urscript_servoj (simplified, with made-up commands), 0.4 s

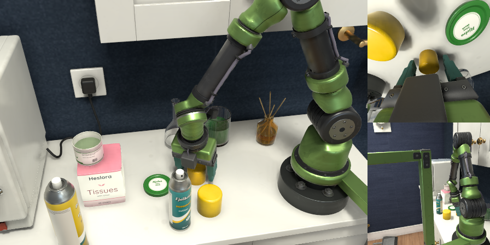R joints 14 20 -2 131 -33 43 -58, 260 -129 878, -16 -20 -97, 76 -65 1, 71. Camera 517 498 1516, -27 -76 -59, -94 33 0
servoj([0.2454, 0.3540, -0.0380, 2.2858, -0.5780, 0.7449, -1.0148])
rq_move(62)

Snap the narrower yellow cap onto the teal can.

servoj([0.2445, 0.3547, -0.0378, 2.2852, -0.5780, 0.7453, -1.0141])
rq_move(133)
